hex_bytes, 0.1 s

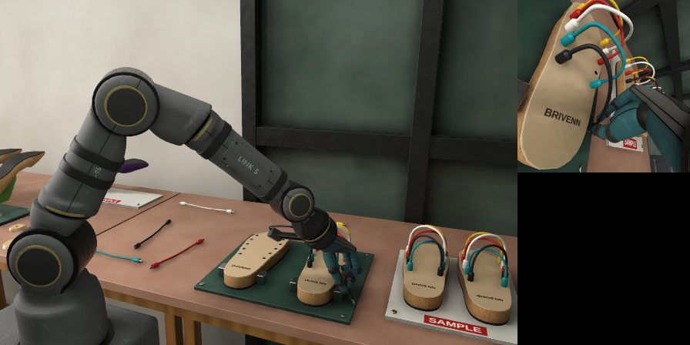R 165 416 724, 18 96 -23, 78 0 62, 0, tips 11 31 104, 13 50 105, 5 37 62. Base. Camera 454, 0 26 97, 100 1 0

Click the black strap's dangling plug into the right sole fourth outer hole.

800800800800800800FFF7F68107FF800800800800800800800800800
